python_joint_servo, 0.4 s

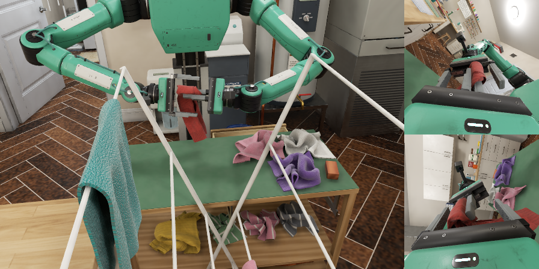R joints 75 50 -106 114 42 18 95, 517 -22 1073, 21 98 -7, 32 -13 -94, 110. L joints 54 34 -74 96 -22 44 -49, 516 -48 1084, -21 -97 6, -62 19 76, 4. Torso joints 739. Base. Camera 1498 -81 1531, -85 7 -53, 10 99 -4
right.servo_j([1.304, 0.866, -1.842, 1.994, 0.734, 0.314, 1.656])
right.gripper.move(0.110)
left.servo_j([0.939, 0.600, -1.299, 1.677, -0.376, 0.776, -0.847])
left.gripper.move(0.004)
torso.move(0.739)
base.move(0.000, 0.000, 0.000)

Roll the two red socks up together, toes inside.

right.servo_j([1.232, 0.866, -1.753, 1.992, 0.616, 0.275, 1.422])
right.gripper.move(0.105)
left.servo_j([0.939, 0.600, -1.299, 1.677, -0.375, 0.776, -0.846])
left.gripper.move(0.000)
